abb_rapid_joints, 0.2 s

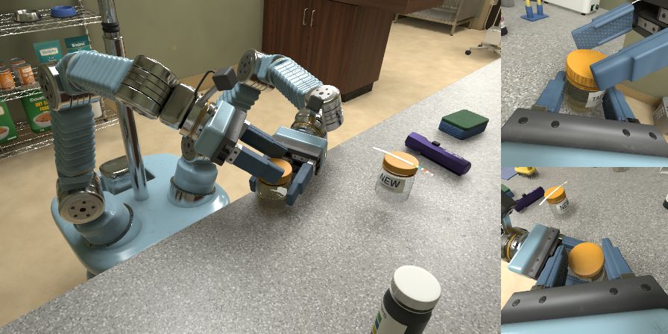R joints -72 25 -71 73 46 51 132, 601 -33 995, 68 56 -47, 63 -77 -1, 54. L joints -6 25 15 74 45 51 103, 600 -32 942, 30 -92 -27, -95 -31 0, 57. Torso joints 242. Camera 922 -387 1312, -60 56 -57, 67 74 3
T_ROB_R: MoveAbsJ [-72.2,25.1,-71.0,73.4,45.6,50.9,131.8], vmax, fine, tool0;
T_ROB_R: g_MoveTo 53.8;
T_ROB_L: MoveAbsJ [-6.0,24.7,15.4,73.8,45.3,51.4,102.6], vmax, fine, tool0;
T_ROB_L: g_MoveTo 57.1;
Set_torso [242.4];

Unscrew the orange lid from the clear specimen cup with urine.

T_ROB_R: MoveAbsJ [-55.8,25.9,-58.8,65.0,54.1,65.0,118.7], vmax, fine, tool0;
T_ROB_R: g_MoveTo 43.8;
T_ROB_L: MoveAbsJ [-5.1,28.3,16.3,68.3,45.0,58.3,101.3], vmax, fine, tool0;
T_ROB_L: g_MoveTo 47.4;
